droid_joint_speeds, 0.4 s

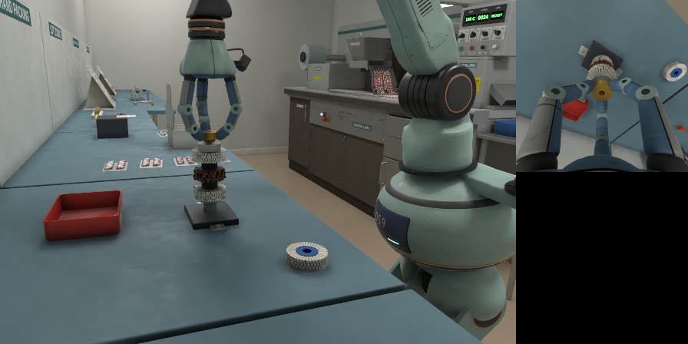R joints -13 17 92 -2 62 -85, 479 109 159, 0 0 -100, -15 99 0, 25, tips 0 -20 146, 18 10 146, -18 10 146. Torso joints 255. Base. Camera 533 784 264, -20 -95 -26, -98 20 2

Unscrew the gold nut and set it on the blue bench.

[0.00, 0.01, -0.01, 0.00, 0.01, -2.08, 0.93, 0.000, 0.000, 0.000, 0.000, 0.000, 0.000, 0.000, 0.000, 0.000, 0.000, 0.000, 0.000, 0.000]
